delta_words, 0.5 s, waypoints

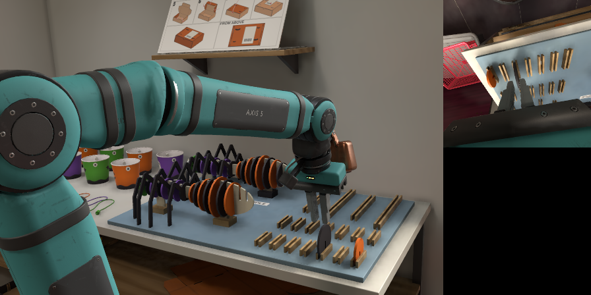R 185 367 919, 14 97 22, -84 0 54, 13. Camera 475, -1 22 97, 100 6 0

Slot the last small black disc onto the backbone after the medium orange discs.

R right 1 down 37 tipaway 0 open 5
